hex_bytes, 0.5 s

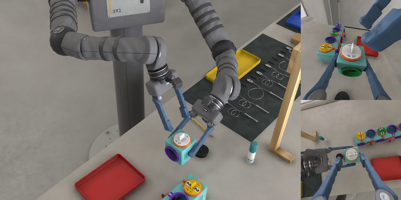R 76 980 913, 33 90 -30, -72 3 -70, 61. L 97 1091 903, -62 49 -62, -70 2 72, 75. Camera 1209, -1 70 72, 100 1 0

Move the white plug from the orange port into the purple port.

80E8039A881A8147D1A65800800800800800800795
